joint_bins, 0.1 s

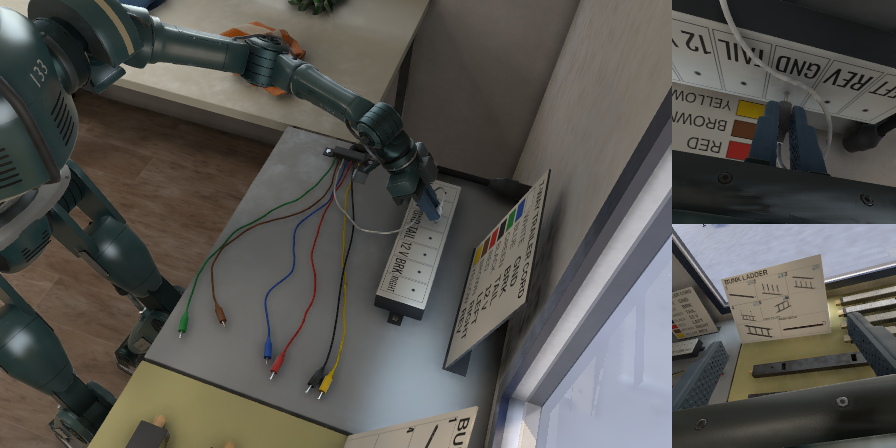R joints 8 64 58 116 -86 90 3, 369 -453 433, 89 30 -34, 28 -96 -9, 110. L joints 52 48 -46 78 -135 66 -148, 638 394 74, 58 11 -81, -18 98 0, 11. Torso joints 343. Base. Camera 806 -364 919, -28 58 -77, 87 48 4

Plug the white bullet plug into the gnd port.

128 128 128 128 128 128 128 255 128 128 128 127 128 128 128 0 128 128 128 128
